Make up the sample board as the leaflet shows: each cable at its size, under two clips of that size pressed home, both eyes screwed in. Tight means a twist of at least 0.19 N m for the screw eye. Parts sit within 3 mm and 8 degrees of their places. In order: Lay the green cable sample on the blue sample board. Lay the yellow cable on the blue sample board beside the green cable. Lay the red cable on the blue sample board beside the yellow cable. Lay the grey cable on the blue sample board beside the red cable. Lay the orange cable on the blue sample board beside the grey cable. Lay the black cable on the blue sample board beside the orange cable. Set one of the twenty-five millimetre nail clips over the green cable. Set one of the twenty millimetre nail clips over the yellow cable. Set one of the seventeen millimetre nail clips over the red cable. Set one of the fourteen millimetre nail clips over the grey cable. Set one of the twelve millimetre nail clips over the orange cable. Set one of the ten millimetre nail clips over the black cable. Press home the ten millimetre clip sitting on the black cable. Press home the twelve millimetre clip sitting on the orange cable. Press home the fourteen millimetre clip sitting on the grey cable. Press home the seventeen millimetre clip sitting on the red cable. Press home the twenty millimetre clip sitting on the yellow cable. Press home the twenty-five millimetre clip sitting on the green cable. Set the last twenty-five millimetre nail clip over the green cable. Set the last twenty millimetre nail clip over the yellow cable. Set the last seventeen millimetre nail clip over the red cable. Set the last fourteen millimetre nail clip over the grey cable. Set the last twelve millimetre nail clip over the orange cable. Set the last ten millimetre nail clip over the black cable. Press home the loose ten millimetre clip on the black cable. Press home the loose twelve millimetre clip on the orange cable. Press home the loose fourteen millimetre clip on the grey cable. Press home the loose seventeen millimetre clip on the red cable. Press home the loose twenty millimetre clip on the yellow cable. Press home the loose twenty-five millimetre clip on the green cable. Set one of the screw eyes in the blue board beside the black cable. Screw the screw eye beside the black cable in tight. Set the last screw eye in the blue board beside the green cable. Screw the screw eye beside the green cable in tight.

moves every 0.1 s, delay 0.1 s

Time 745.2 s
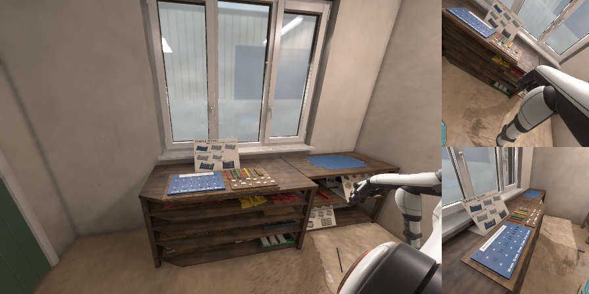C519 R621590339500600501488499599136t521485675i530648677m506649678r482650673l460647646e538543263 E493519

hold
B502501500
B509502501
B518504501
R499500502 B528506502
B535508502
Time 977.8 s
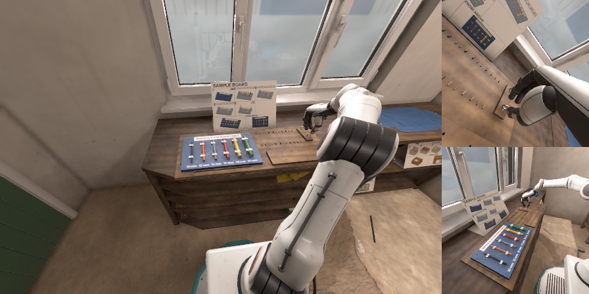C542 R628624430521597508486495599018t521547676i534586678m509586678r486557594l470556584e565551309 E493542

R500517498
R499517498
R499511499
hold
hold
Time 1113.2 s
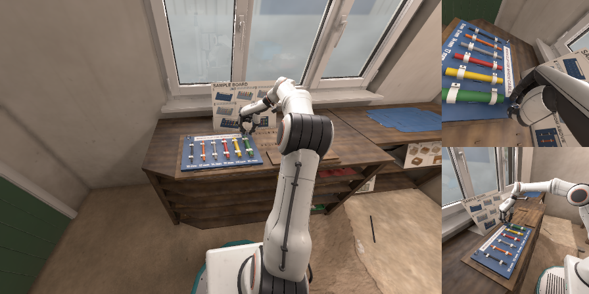C542 R537629429500600500406500534018t521546676i530585678m506586678r486557594l470556585e548555323 E493542

R500499499
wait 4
R499499499
hold
hold
hold
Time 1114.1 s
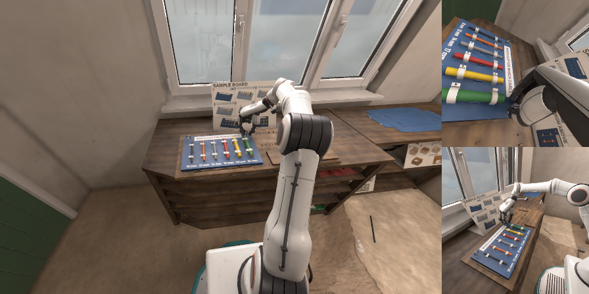C542 R536629429500600500406500534018t521546676i530585678m506586678r486557594l470556585e548555323 E493542

Rt501509500m500492498
hold
Rt501510499m500492497
Rt502511498m501492497
Rt502514497m501492496
Rt502515496m501492496
Rt502518495m500491495
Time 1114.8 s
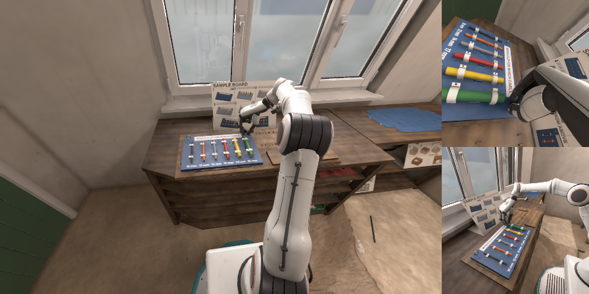C542 R537629429500600500406500534006t521555677i530585678m506580676r486557594l470556585e548555323 E493542

Rt502519494
Rt502519493
Rt501517494
hold
hold
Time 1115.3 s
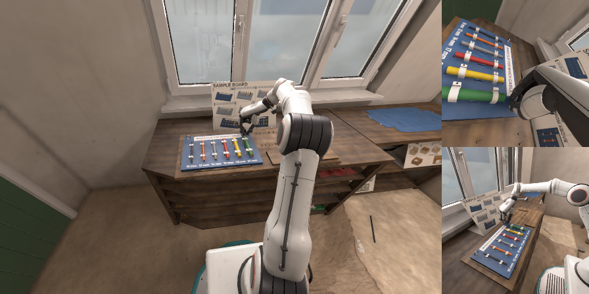C542 R537630429500600500406500533000t522562675i530585678m506578675r486557594l470556585e548555323 E493542

R498498500500509500500
R497498500500518500500
R496498500501526500500
R496498501501533500500
R497498501502533500500
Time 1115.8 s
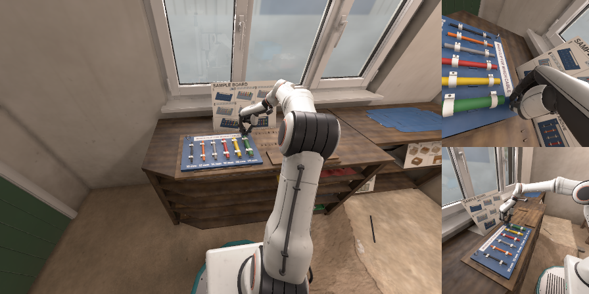C542 R536630430500600499420501560000t522563675i530585678m506578675r486557594l470556585e545548313 E493542

R497498501502531499500
R498498501502529499500
R498498502502527499500t499498499m501494499
R499498502501524499500t499497499m501495500
R500498501501522499500t499496499
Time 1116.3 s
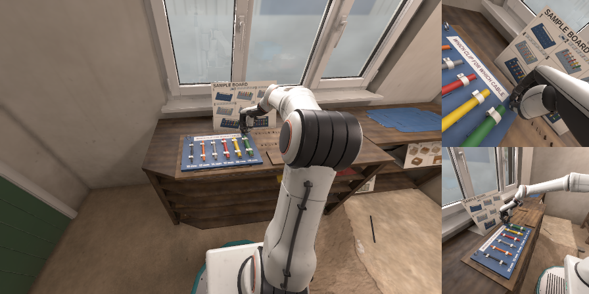C542 R535630431499600499464501593000t521560675i530585678m506577675r486557594l470556585e540542302 E493542

R500499500501521499500t500500498m500493498
R500499500501520498500t501505498m499491496
R500500500501520498500t502510499
R501499499501520499500
R501499499500520499500m501491495
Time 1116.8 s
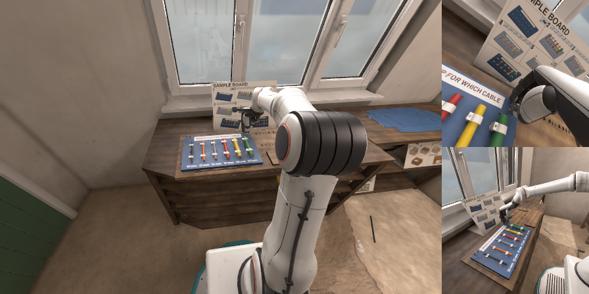C542 R535629432499600500502500600004t520556676i530585678m505577677r486557594l470556585e536540298 E493542

R501500500500520499500m502491495
R501500501500522499500
R501500501500524499500
R501500501500529499500
R502499501500534499500m500491495
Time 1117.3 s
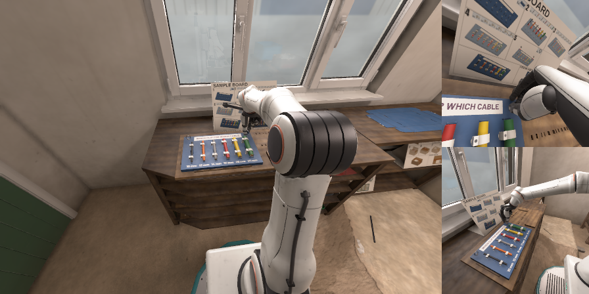C542 R535629432499600500544500590002t520558676i530585678m507577676r486557594l470556585e533541301 E493542

R502499501500539498500
R503499501499542498500
R503499501499542499500
R502499500499539499500
R501499500499530499500
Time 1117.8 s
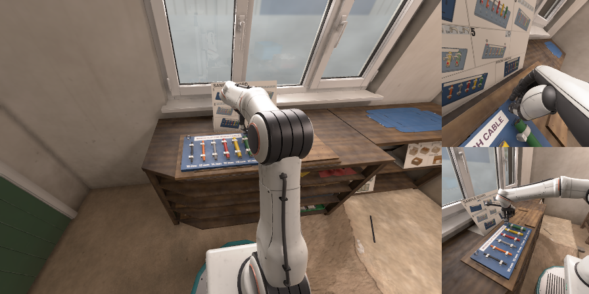C542 R536629433499600501593500536003t520557677i530585678m506577676r486557594l470556585e526550317 E493542

R500499499499519500500
R500499499498510500500
hold
hold
hold
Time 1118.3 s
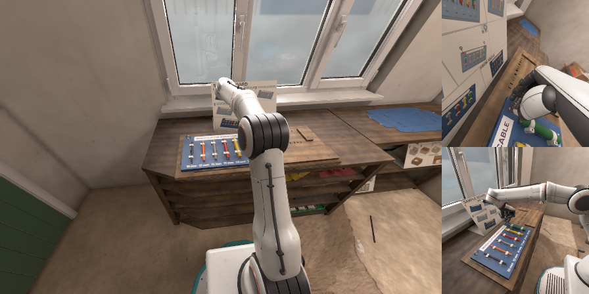C542 R536630433500600500599500511002t520557676i530585678m506577676r486557594l470556585e524555323 E493542

Rt501494499m500505500
Rt502496498
Rm501505499
Rt500492500m501505499
R501500499t498493502m500505501
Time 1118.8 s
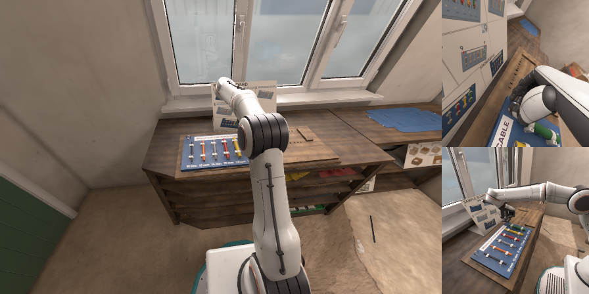C542 R536629433500600500599500511010t522553675i530585678m507583675r486557594l470556585e524555323 E493542

hold
Rm499501502
Rm499500501
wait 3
R500495499
R500491499500498500500
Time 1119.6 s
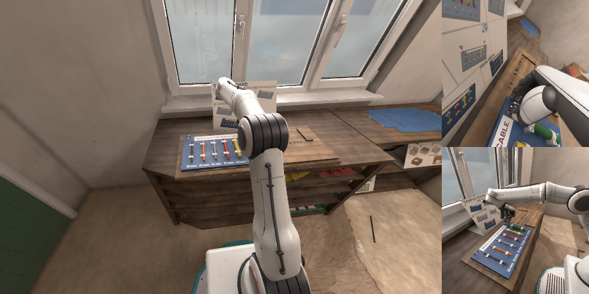C542 R536629433500600500599500511018t520547677i530585678m506586677r486557594l470556585e524555323 E493542

R500487499500494500500
R500486499500488500500
R500489499500477500500
R499494498500467501500
R498497497501461501500
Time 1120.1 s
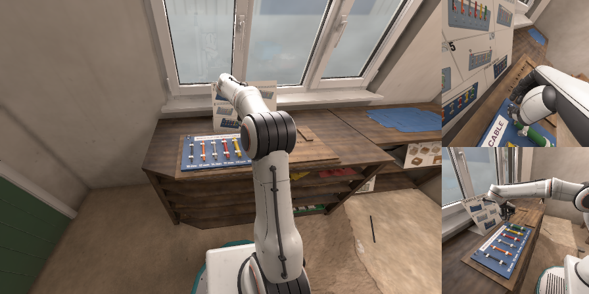C542 R536624433501600499593500538017t520547677i530585678m506586677r486557594l470556585e527548313 E493542

R498498497501460501500
R499499497501462501500
R499499497501465501500
R499499497501469502500
R500498497501473502500
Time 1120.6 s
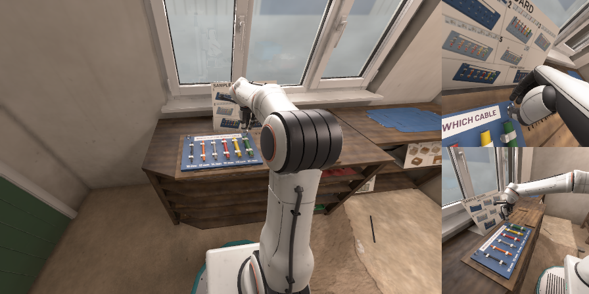C542 R535624432501600498545501589017t520547677i530585678m506586677r486557594l470556585e533541299 E493542

R501498497502477501500
R501498498502480501500
R501499498501481502500
R501500498500482502500
R500499497500482501500
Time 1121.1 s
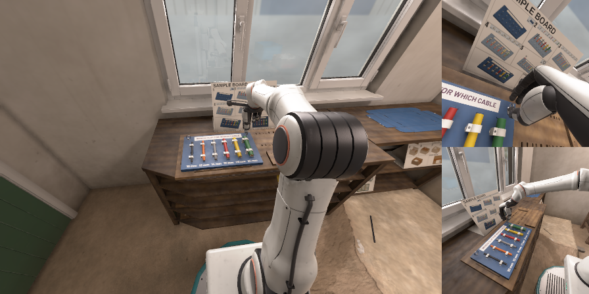C542 R535623432501600500504500600017t520547677i530585678m506586677r486557594l470556585e537540297 E493542

R500499497500482501500
R501499498500482502500
R501500498500481502500
R501500498500479501500
R501499498500478501500
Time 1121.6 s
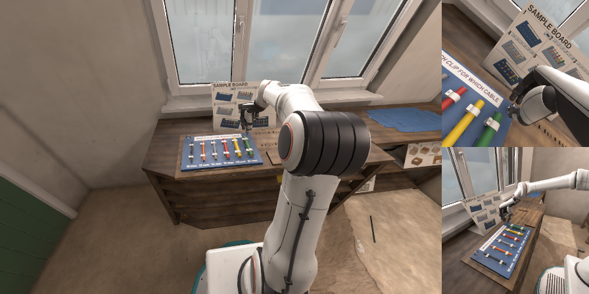C542 R535624431501600500469500595017t520547677i530585678m506586677r486557594l470556585e539541300 E493542

R502499498500477501500
R502499498499475502500
R502500498499472502500
R502500498499469501500
R502500497499468501500
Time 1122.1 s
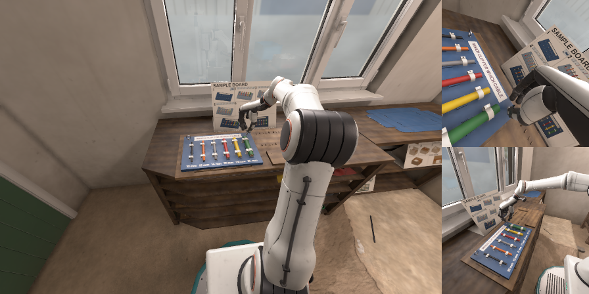C542 R536623430501600501427500569017t520547677i530585678m506586677r486557594l470556585e544547311 E493542

R502500498499467501500
R503500498498466501500
R503502499498468501500
R501508499498477501500
R500513499498488501500
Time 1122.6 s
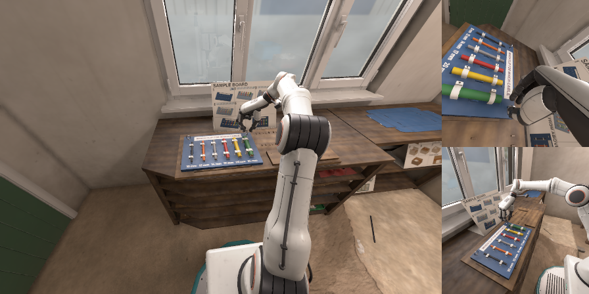C542 R537624430500600502401500515017t520547677i530585678m506586677r486557594l470556585e549560328 E493542

R500513499498496500500
R500510499498499500500
hold
R500501499
hold
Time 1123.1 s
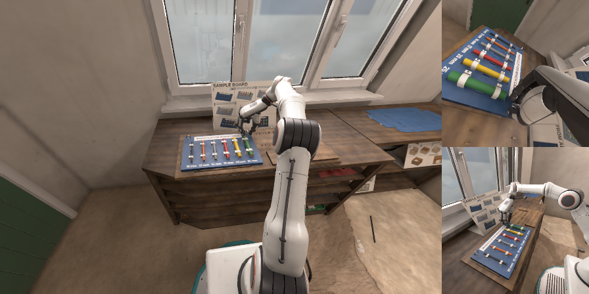C542 R537630429500600500400500508017t520547677i530585678m506586677r486557594l470556585e549563331 E493542

hold
Rt501511499m500493498
hold
Rt501511498m500493498
Rt502512498m500493498
Rt503515496
Rt503515496m500493498
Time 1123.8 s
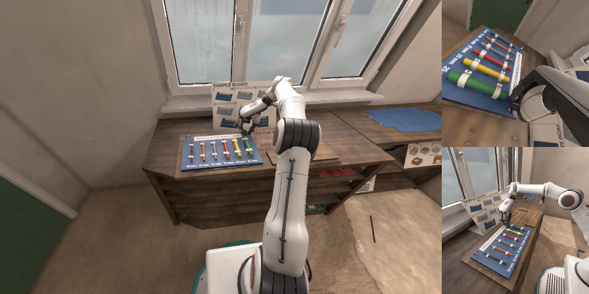C542 R537630429500600500400500508006t520555677i530585678m506580676r486557594l470556585e549563331 E493542

Rt504518494m500492497
Rt504519494m501491496
Rm501491495
Rt504517494m501491495
hold
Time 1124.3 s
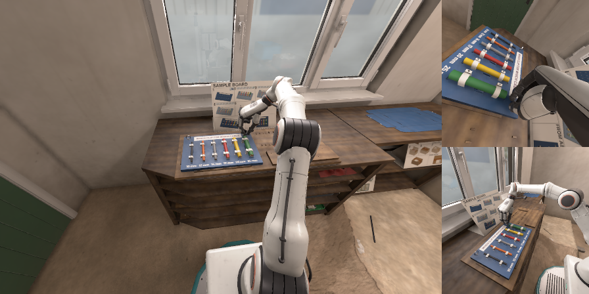C542 R537630429500600500400500508000t521561675i530585678m506578675r486557594l470556585e549563331 E493542

hold
R497498498500509500500
R496498499501519500500
R495498499501527500500
R495498499501533500500
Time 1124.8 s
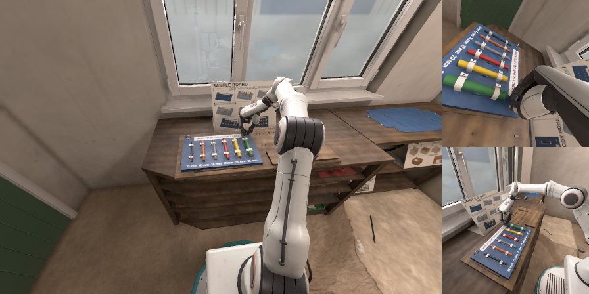C542 R537630429501600499404501526000t522563675i530585678m506577675r486557594l470556585e548556324 E493542

R495498500501535500500
R496498500502534500500
R496498500502532500500
R497498500502530499500
R497498501502528499500
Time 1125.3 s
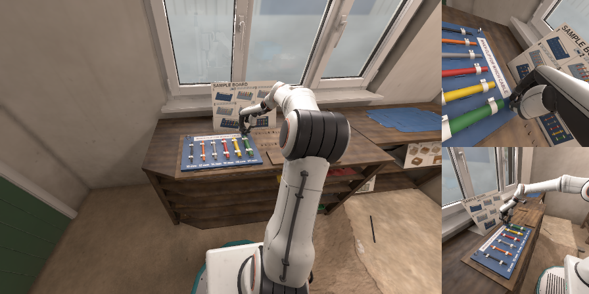C542 R536630430499600498437501578000t522563675i530585678m506577675r486557594l470556585e542544307 E493542

R497498501502526499500
R498498501502524499500
R498498501501522499500
R499498501501521499500
R499498501501520499500
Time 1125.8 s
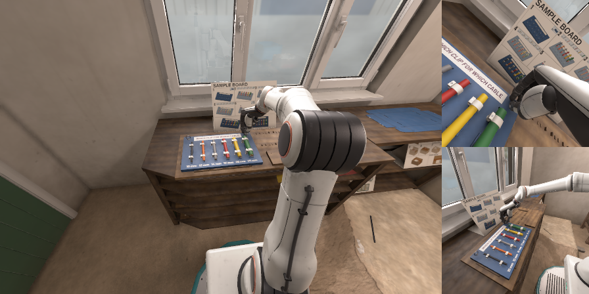C542 R535630431499600499479501598000t522563675i530585678m506577675r486557594l470556585e538541300 E493542

R499498501501518499500
R500498502501519499500
R500498502501519499500
R500498502501520499500
R500498502500521499500
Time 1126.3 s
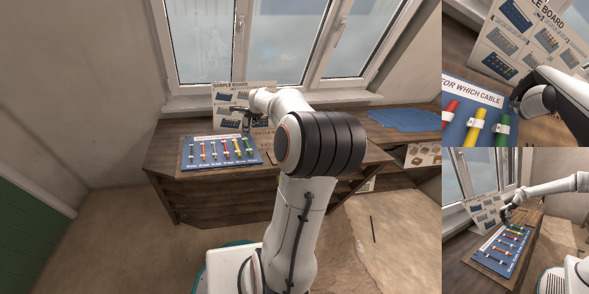C542 R535630431499600500514500599000t522563675i530585678m506577675r486557594l470556585e536540298 E493542

R500498502500522498500
R501498502500526498500
R502497502501530499500
R502497503501535499500
R503497503500540498500
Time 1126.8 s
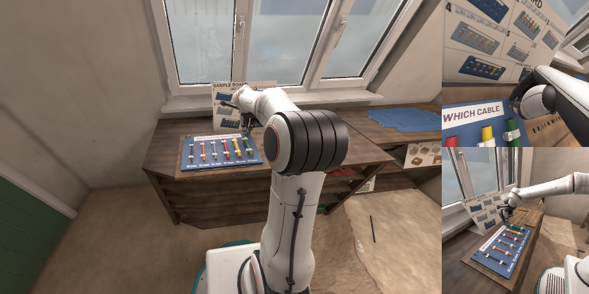C542 R535630432499600500559501581000t522563675i530585678m506577675r486557594l470556585e531542303 E493542

R503498503500541498500
R504497502500540498500
R504497501499539499500
R504497501499537499500
R503498501499529499500
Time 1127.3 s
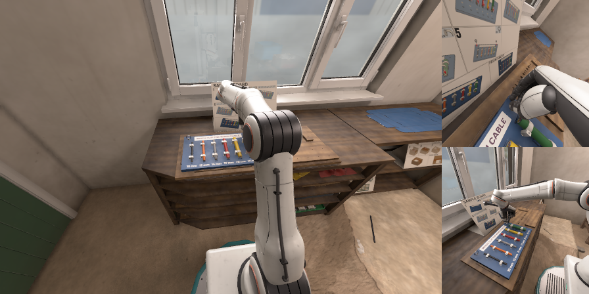C542 R536630433499600501598501518000t522563675i530585678m506577675r486557594l470556585e525555322 E493542

R502498500499519499500
R502497499499510500500
hold
hold
Rt499490501m500505500
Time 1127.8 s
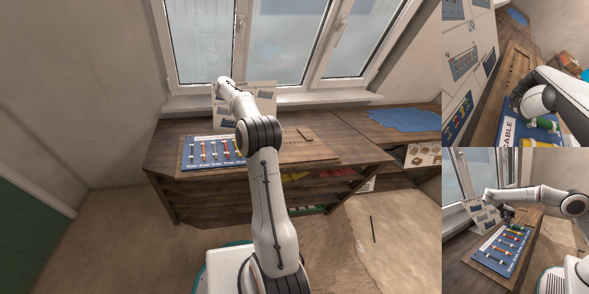C542 R536630433500600500600500494000t522563675i530585678m506577675r486557594l470556585e523560328 E493542

Rt500493500i500499500
Rt501494499m501505499
Rt500490500m500505500
Rt499492501m500505501
hold
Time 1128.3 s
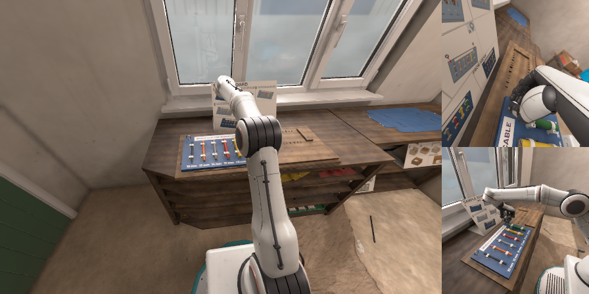C542 R537630433500600500600500494010t522553675i530584678m506584675r486557594l470556585e523560329 E493542

hold
Rt499500501m500500501
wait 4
Ri500501500
hold
R501499500
hold
Rt500499500i500499500m500500501
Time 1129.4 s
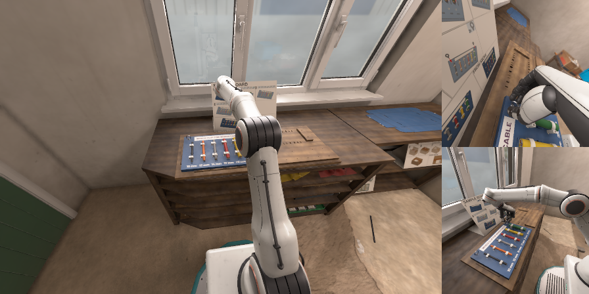C542 R537630433500600500600500494016t520549677i530585678m506586677r486557594l470556585e523561329 E493542

hold
R501499499t500498500
hold
R501496499
R500491499500498500500
R500486499501494500500
R500485499500488500500
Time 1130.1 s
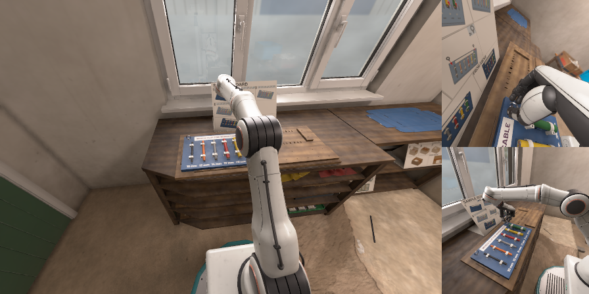C542 R537627433500600500600500498017t520547677i530584678m506587677r486557594l470556585e524559327 E493542

R499489499500478500500
R498495499500469500500
R498497498501464500500
R499498497501461501500
R498499497501460501500
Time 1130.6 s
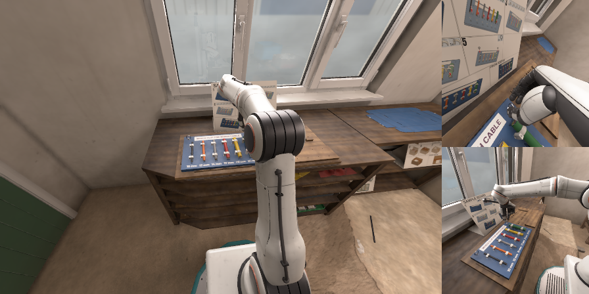C542 R536624433501600499584500553017t520547677i530584678m506587677r486557594l470556585e528546311 E493542

R499499497501460501500
R499499497501463501500
R500498497502468502500
R500498497502473502500
R501498497501477501500
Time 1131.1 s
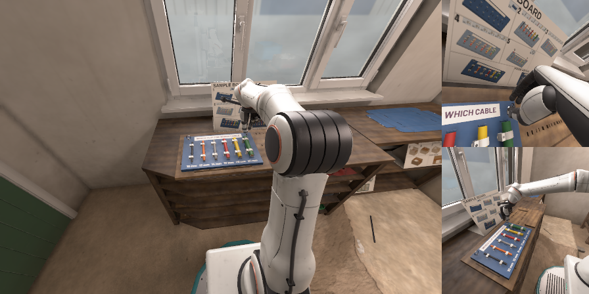C542 R535624432501600499533500594017t520547677i530584678m506587677r486557594l470556585e534540298 E493542

R501499497501479501500
R501499498501481502500
R501499498500481502500
R501499498500482501500
R501499498500482501500
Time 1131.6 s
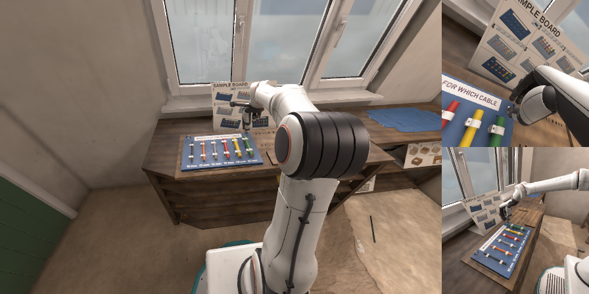C542 R535624431501600500496500600017t520547677i530584678m506587677r486557594l470556585e537540297 E493542

R501499498500482501500
R501499498500481502500
R501499497500480502500
R501499498500479501500
R501500498500477501500
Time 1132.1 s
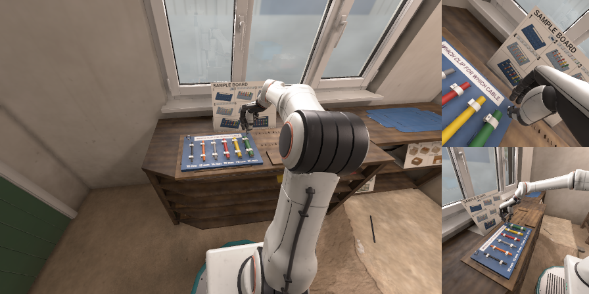C542 R535624431501600500459500591017t520547677i530584678m506587677r486557594l470556585e540541301 E493542

R501500498499475502500
R502499498499473502500
R502500498499470501500
R503502498499471501500
R502508498499479501500
